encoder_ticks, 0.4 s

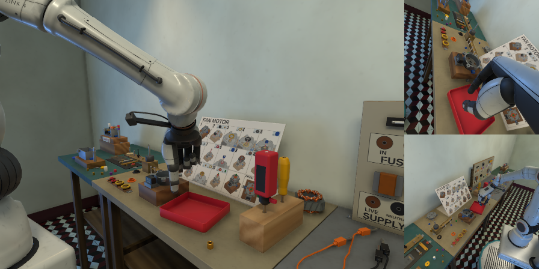R joints 47 2 122 23 76 -132, 433 -190 112, 1 3 -100, 75 66 3, 8, tips 21 45 177, 22 87 177, 9 62 105, -14 57 94, -30 56 84. Torso joints 399. Base. Camera -56 -627 366, 81 56 -17, 57 -82 -1
2580,2068,3430,2306,2911,546,8,21,45,177,22,87,177,9,62,105,-14,57,94,-30,56,84,399,0,0,2048

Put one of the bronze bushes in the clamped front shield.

2690,2079,3441,2360,2824,613,8,22,45,176,22,88,178,9,62,105,-14,57,94,-29,56,85,399,0,0,2048
